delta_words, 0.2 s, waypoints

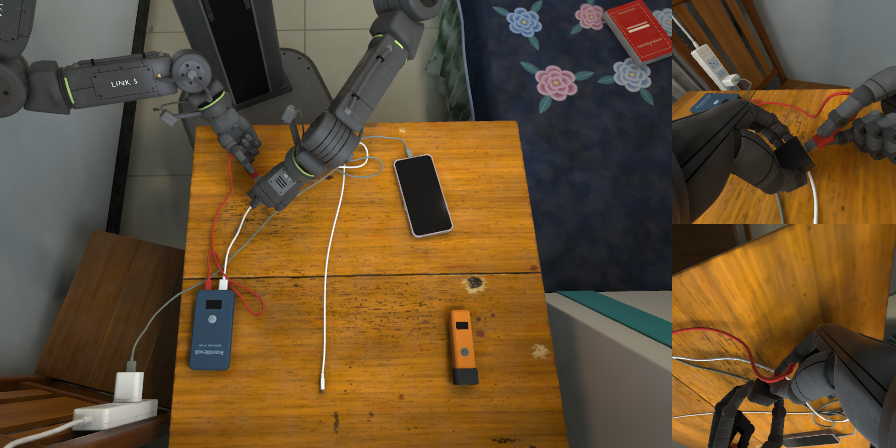R -164 855 413, 54 20 -82, 5 96 26, 0, tips 11 32 104, 14 48 105, 5 37 57, -8 34 51, -18 34 46. L -131 858 373, -23 94 25, 73 0 69, 31, tips 13 -13 105, 20 -57 106, 6 -56 105, -9 -36 47, -18 -35 43. Base. Camera 1551, 0 94 34, 100 0 0

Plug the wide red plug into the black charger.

Rt501508497i501492497m500500499r500501499l500500499 L left 1 away 1 tipnear 2 cw 1 tipleft 3 close 15t502475494i499511497m499512495r500500500l501501501 B500500500
